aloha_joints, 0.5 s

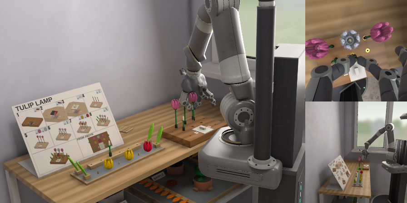R joints -30 7 -75 133 -3 32 70, 371 -315 934, 17 -26 -95, -60 -79 11, 1, tips 0 -14 175, 30 94 176, 0 11 177, -30 95 176. Torso joints 676. Base. Camera -342 1381 1608, 45 -83 -33, -89 -46 -6
[-0.523, 0.114, -1.308, 2.323, -0.058, 0.557, 1.229, 0.01, 0.000, -0.014, 0.175, 0.030, 0.094, 0.176, 0.000, 0.011, 0.177, -0.030, 0.095, 0.176, 0.676, 0.000, 0.000, 0.000]

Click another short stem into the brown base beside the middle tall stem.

[-0.367, 0.131, -1.187, 2.333, 0.102, 0.541, 1.079, 0.00, 0.000, -0.004, 0.171, 0.030, 0.094, 0.176, 0.000, -0.004, 0.170, -0.030, 0.095, 0.176, 0.676, 0.000, 0.000, 0.000]
